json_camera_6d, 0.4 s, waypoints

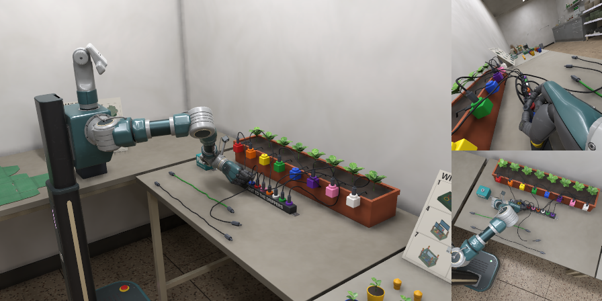R 121 115 1885, 90 39 17, 7 26 -96, 2, tips 18 34 106, 18 57 108, 7 45 63, -10 43 56, -22 42 50. Base. Camera 836, -4 -93 -35
{"arm": {"position": [0.121, 0.115, 1.885], "rotation": [0.425, -0.880, -0.211, 0.070, 0.265, -0.962], "gripper": 0.002, "thumb": [0.018, 0.034, 0.106], "index": [0.018, 0.057, 0.108], "middle": [0.007, 0.045, 0.063], "ring": [-0.010, 0.043, 0.056], "little": [-0.022, 0.042, 0.050]}, "base": [0.000, 0.000, 0.000]}

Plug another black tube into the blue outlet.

{"arm": {"position": [0.119, 0.123, 1.890], "rotation": [0.426, -0.880, -0.211, 0.071, 0.265, -0.962], "gripper": 0.000, "thumb": [0.020, 0.053, 0.096], "index": [0.022, 0.040, 0.097], "middle": [0.007, 0.045, 0.062], "ring": [-0.010, 0.043, 0.055], "little": [-0.021, 0.042, 0.051]}, "base": [0.000, 0.000, 0.000]}
